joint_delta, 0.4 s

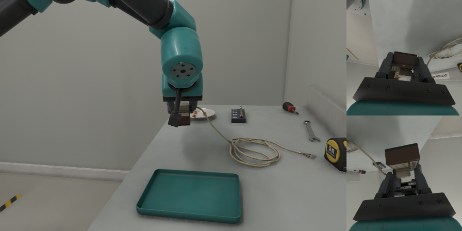R joints -19 52 79 34 37 -86, 704 66 140, 15 69 -71, -98 22 1, 46. L joints -10 51 76 8 57 -96, 705 105 113, -10 -43 -90, 98 -22 -1, 50. Camera 557 -607 319, 17 94 -30, 98 -19 -4

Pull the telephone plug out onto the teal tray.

R500500500500500500454 L500500500501501499490
